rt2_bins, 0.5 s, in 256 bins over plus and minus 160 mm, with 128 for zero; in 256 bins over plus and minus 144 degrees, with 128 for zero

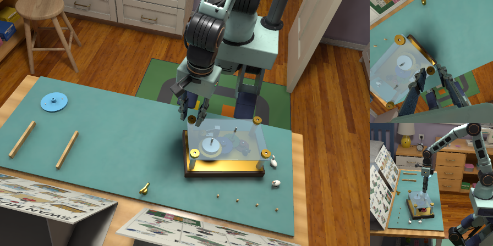R 448 -71 129, 0 0 -100, -21 -98 0, 36. Base. Camera 980 -31 772, -61 -7 -79, -22 97 9

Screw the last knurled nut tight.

0 129 128 128 128 128 166 255 128 128 128
